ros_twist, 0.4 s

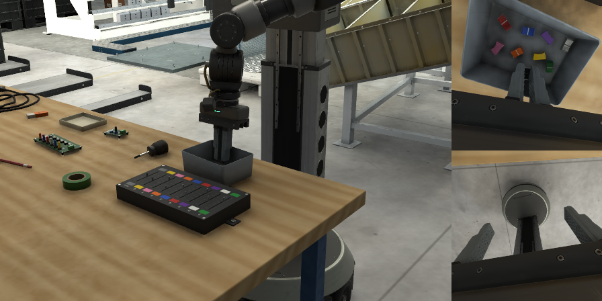R 375 -97 343, 0 0 -100, 0 -100 0, 110. L 607 130 39, 12 -1 -99, -13 -99 0, 9. Camera 1668 761 533, -80 -47 -36, -50 87 -2

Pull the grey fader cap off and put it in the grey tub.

right_twist: {linear: {x: 0.000, y: 0.000, z: 0.000}, angular: {x: 0.00, y: 0.00, z: 0.00}}
right_gripper: {position: 0.110}
left_twist: {linear: {x: -0.002, y: -0.001, z: -0.026}, angular: {x: 0.00, y: 0.00, z: -0.02}}
left_gripper: {position: 0.024}
